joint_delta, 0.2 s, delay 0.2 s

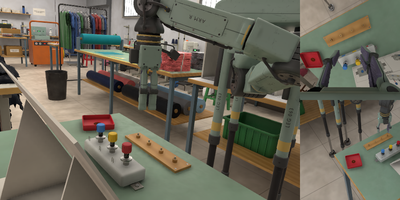R joints -36 106 69 107 68 104 142, 631 -158 967, 0 0 -100, 64 77 0, 60. Torso joints 579. Camera 1133 233 1143, -77 -58 -27, -61 79 7

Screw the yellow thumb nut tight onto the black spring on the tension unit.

done
